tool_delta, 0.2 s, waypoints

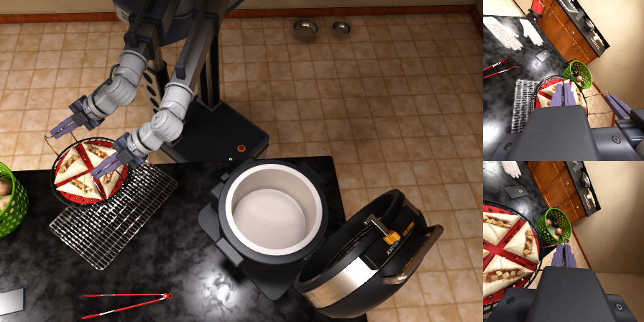R -472 896 554, -82 53 -20, -55 -68 49, 3. L -341 898 435, -80 54 -28, -60 -62 51, 3. Camera 1299, 3 88 47, 100 -4 0

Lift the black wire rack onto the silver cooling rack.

R492487509500500500497 L491491507499500501497
